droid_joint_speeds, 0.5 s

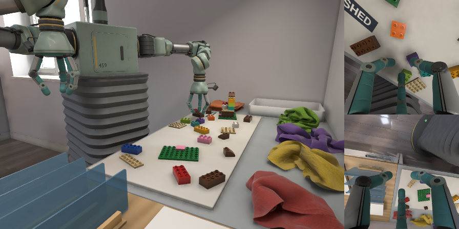R joints 91 63 -70 132 -124 133 112, 349 -287 239, 0 0 -100, 0 100 0, 47, tips 0 -31 146, 27 16 147, -27 16 147. L joints 95 84 -115 138 -132 91 32, 283 371 66, 0 -1 -100, 100 5 0, 36, tips 0 29 146, 21 -12 145, -21 -12 145. Torso joints 358. Base. Camera 1009 -462 317, -72 65 -24, 67 74 0

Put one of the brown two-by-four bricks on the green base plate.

[0.00, 0.00, 0.00, -0.01, 0.00, 0.00, 0.00, 0.67, 0.000, 0.000, 0.000, 0.000, 0.000, 0.000, 0.000, 0.000, 0.000, 0.14, 0.44, -0.13, -0.10, -0.05, 0.05, -0.76, 0.67, 0.000, 0.000, 0.000, 0.000, 0.000, 0.000, 0.000, 0.000, 0.000, 0.000, 0.000, 0.000, 0.000]
